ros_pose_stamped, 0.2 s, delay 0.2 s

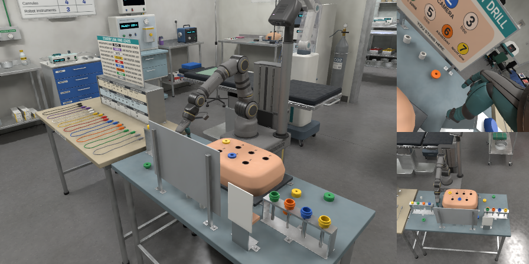R 517 -6 156, 0 0 -100, 100 -4 0, 38, tips 13 5 105, 13 73 105, 5 36 62. Base. Camera 1273 981 757, -60 -69 -40, -74 67 -4
pose: {position: {x: 0.5171, y: -0.0064, z: 0.1565}, orientation: {x: -0.720, y: -0.694, z: 0.003, w: 0.000}}
gripper: {position: 0.0375}
thumb: {thumb_x: 0.0130, thumb_y: 0.0047, thumb_z: 0.1045}
index: {index_x: 0.0130, index_y: 0.0733, index_z: 0.1053}
middle: {middle_x: 0.0054, middle_y: 0.0364, middle_z: 0.0623}
base: {forward: 0.0000, left: 0.0000, turn_left: 0.000}

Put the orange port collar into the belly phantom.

pose: {position: {x: 0.5914, y: 0.0524, z: 0.0875}, orientation: {x: -0.777, y: -0.630, z: 0.001, w: 0.000}}
gripper: {position: 0.0378}
thumb: {thumb_x: 0.0130, thumb_y: 0.0044, thumb_z: 0.1045}
index: {index_x: 0.0130, index_y: 0.0735, index_z: 0.1053}
middle: {middle_x: 0.0054, middle_y: 0.0364, middle_z: 0.0624}
base: {forward: 0.0000, left: -0.0001, turn_left: 0.000}
